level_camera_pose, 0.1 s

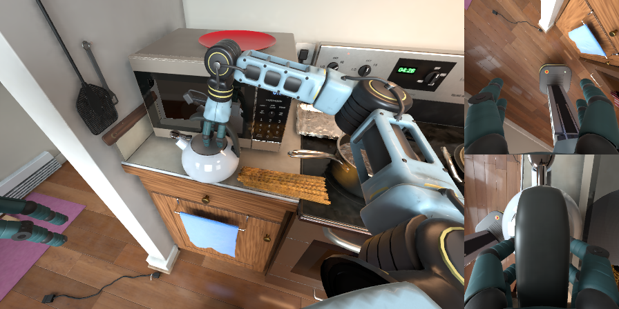R -48 356 437, -14 99 2, 16 0 99, 43, tips 18 -29 131, 19 31 131, -19 21 129, -19 -22 130. L -321 281 96, 0 100 0, 87 0 50, 112, tips 19 66 131, 19 -66 131, -19 -66 131, -19 66 131. Camera 479, 0 70 72, 100 0 0
R488589359486599502516500599043t500500500i500500500m500500500r500500500 L420570274500600500587500550112t500500500i500500500m500500500r500500500

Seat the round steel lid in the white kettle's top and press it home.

R488589359486599502516500599039t500501501i500497501m500513502r500495501
